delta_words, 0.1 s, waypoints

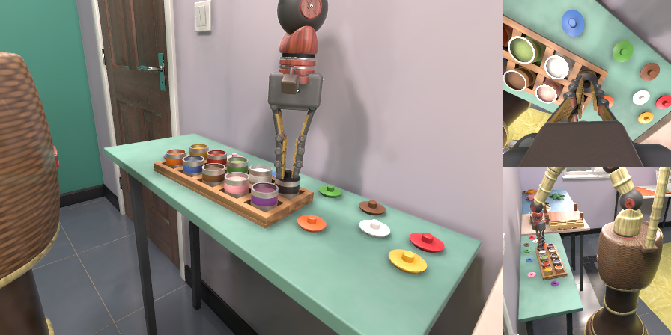R 81 200 542, 0 100 0, 98 0 -22, 14. Camera 275, 1 35 94, 100 -4 0

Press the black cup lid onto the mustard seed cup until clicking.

R right 1 tipaway 0 open 13
